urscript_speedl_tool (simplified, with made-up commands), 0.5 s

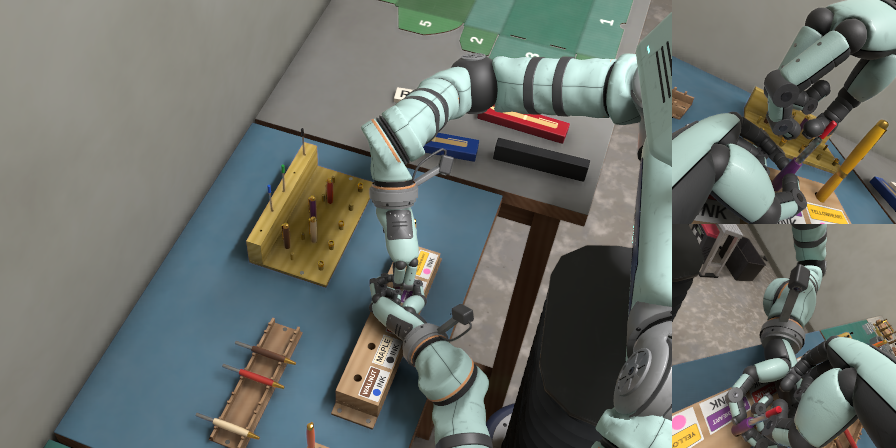R 91 1044 732, 0 100 0, 6 0 -100, 3, tips 13 29 90, 15 52 92, 5 36 62. L 90 1084 758, 19 23 96, 98 -1 -20, 0, tips 15 -29 91, 16 -47 92, 5 -37 54. Base. Camera 1999, 0 78 62, 100 0 0

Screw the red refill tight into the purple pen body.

right: speedl(in_tool([-0.020, 0.016, -0.003, 0.00, 0.00, 0.00]), a=5)
right: rq_move(238)
right: set_thumb([0.003, -0.001, 0.002])
right: set_index([0.000, 0.000, 0.000])
right: set_middle([0.000, 0.000, 0.000])
left: speedl(in_tool([0.000, 0.000, 0.000, 0.00, 0.00, 0.00]), a=5)
left: rq_move(255)
left: set_thumb([0.000, 0.000, 0.000])
left: set_index([0.000, 0.000, 0.000])
left: set_middle([0.000, 0.000, 0.000])
set_base([0.000, 0.000, 0.000])
